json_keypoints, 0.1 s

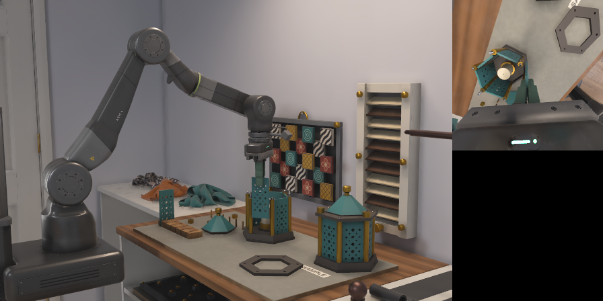R 606 -135 1022, 0 0 -100, -83 -56 0, 3. Base. Camera -364 -1486 1325, 53 84 -12, 85 -53 -1
{"arm": {"points": [606.5, -135.0, 1142.2, 616.0, -128.6, 1022.2, 596.6, -141.7, 1022.2]}, "base": [0.0, 0.0, 0.000]}

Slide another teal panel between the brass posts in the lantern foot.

{"arm": {"points": [606.3, -135.1, 1112.4, 614.7, -129.6, 992.4, 598.1, -140.8, 992.4]}, "base": [-0.1, 0.0, 0.000]}
